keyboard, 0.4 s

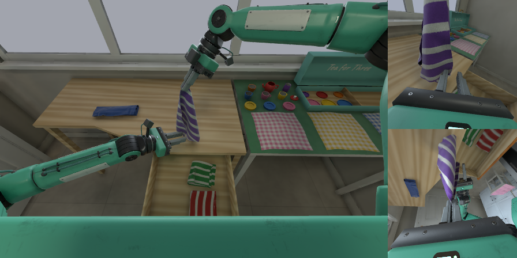R -29 328 438, -54 80 -28, 47 1 -88, 2. L -52 530 369, 83 33 45, 48 -1 -88, 22. Base. Head 0 52. Camera 1394, 0 79 61, 100 0 0

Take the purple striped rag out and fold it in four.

R> d2 f1 w6 e4 x2 L> a13 r7 s11 q6 z3
